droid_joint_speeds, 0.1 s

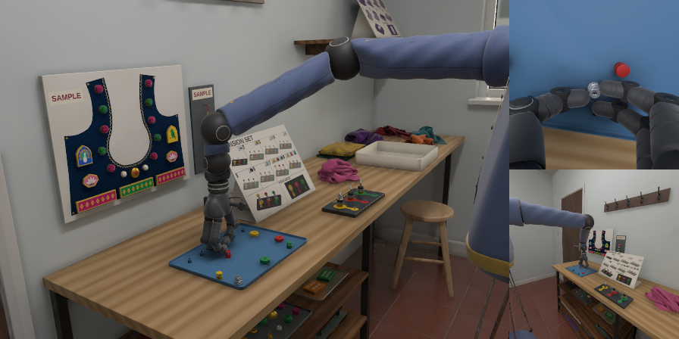R joints 92 10 -116 76 -66 8 56, 852 28 12, 0 0 -100, -19 98 0, 7, tips 0 -17 158, 15 16 160, -15 8 159. Torso joints 729. Camera 3 915 581, 61 -75 -26, -78 -62 -4

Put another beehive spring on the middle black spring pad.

[0.09, 0.04, 0.06, 0.09, -0.09, 0.03, 0.03, 1.00, 0.000, 0.000, 0.000, 0.000, 0.000, 0.000, 0.000, 0.000, 0.000, 0.001]
